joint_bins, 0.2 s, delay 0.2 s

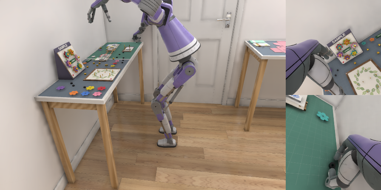R joints 117 95 -124 76 98 -19 2, 384 -650 804, 0 0 -100, 92 -39 0, 14, tips 17 26 107, 17 67 108, 6 43 74, -10 40 66. L joints 45 106 17 123 101 -78 37, 399 326 1180, 0 0 -100, -100 0 0, 96, tips 15 12 123, 21 -106 124, 4 -106 125, -13 -107 122. Torso joints 409. Base. Camera -75 1551 1346, 17 -86 -48, -99 -16 -5

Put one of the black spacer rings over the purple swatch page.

127 127 126 127 131 131 126 34 128 128 128 128 128 128 128 128 128 128 128 128 128 128 128 128 128 128 128 255 128 128 128 128 128 128 128 128 128 128 128 128 128 128 128 128
